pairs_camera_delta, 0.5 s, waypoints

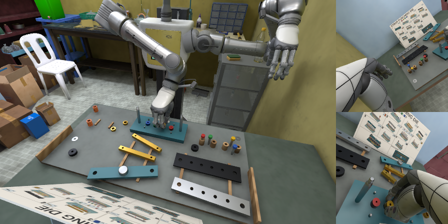R -18 48 675, -2 78 63, -57 50 -65, 12, tips 16 36 135, 26 63 135, 7 65 136, -12 46 61. L 387 -164 601, -2 78 63, 27 -60 75, 104, tips 9 10 133, 25 -112 135, 7 -113 135, -11 -113 131. Base. Camera 517, 2 -78 -63

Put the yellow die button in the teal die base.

R: position x=+0 y=+5 z=+4 grip=-12 thumb thumb_x=-2 thumb_y=+10 thumb_z=-3 index index_x=-1 index_y=-4 index_z=-1 middle middle_x=+0 middle_y=-5 middle_z=-2 ring ring_x=+0 ring_y=+0 ring_z=+0 | L: position x=+0 y=-1 z=+0 rotation rx=-0.1 ry=+0.0 rz=+0.0 | base forward=+0 left=+0 turn_left=+0.0
